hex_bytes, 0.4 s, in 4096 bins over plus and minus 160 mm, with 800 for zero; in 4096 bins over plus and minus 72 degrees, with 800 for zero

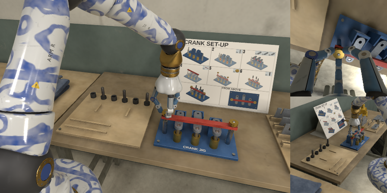R 76 433 573, -2 100 0, 92 1 -40, 24, tips 0 -19 146, 17 10 146, -18 10 146. Base. Camera 537, 0 54 84, 100 0 0

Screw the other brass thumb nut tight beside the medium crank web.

8028097FC800800D60F068008247EF7D97E57E38347E27EC800800800
